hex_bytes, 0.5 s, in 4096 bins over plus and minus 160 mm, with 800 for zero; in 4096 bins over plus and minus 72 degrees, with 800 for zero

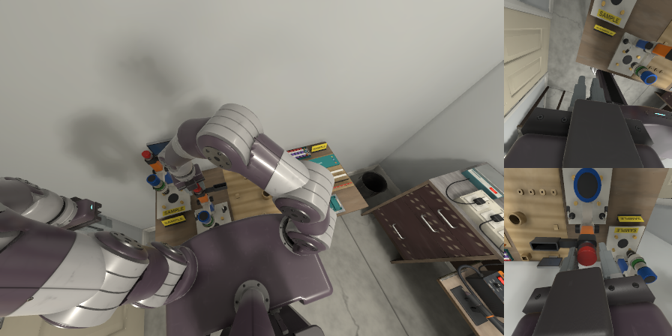R -221 615 276, 0 100 0, -89 0 -46, 41. L -435 510 109, 0 100 1, 91 0 41, 13. Base. Camera 926, 0 86 52, 100 0 0

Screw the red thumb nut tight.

7FC8007FE7FD7F19C4FCF8018037FF800800800DD4800800800
